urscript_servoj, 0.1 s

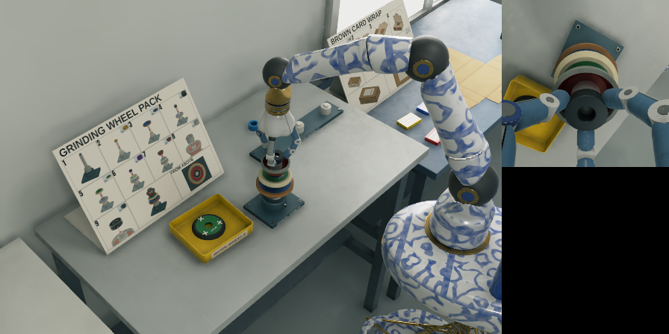R joints 5 23 10 90 -4 67 -148, 537 24 1040, 0 0 -100, -90 44 0, 35, tips 0 -26 146, 24 13 146, -21 13 146. Torso joints 532. Base. Camera 155 1184 2140, 26 -68 -68, -93 -36 0
servoj([0.0883, 0.4099, 0.1830, 1.5762, -0.0761, 1.1633, -2.5803])
rq_move(191)
set_thumb([0.000, -0.026, 0.146])
set_index([0.024, 0.013, 0.146])
set_middle([-0.021, 0.013, 0.146])
set_torso([0.532])
set_base([0.000, 0.000, 0.0000])

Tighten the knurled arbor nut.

servoj([0.0386, 0.4067, 0.1165, 1.5774, -0.0472, 1.1601, -2.2262])
rq_move(218)
set_thumb([0.000, -0.020, 0.145])
set_index([0.016, 0.009, 0.144])
set_middle([-0.015, 0.009, 0.144])
set_base([0.000, 0.000, 0.0004])
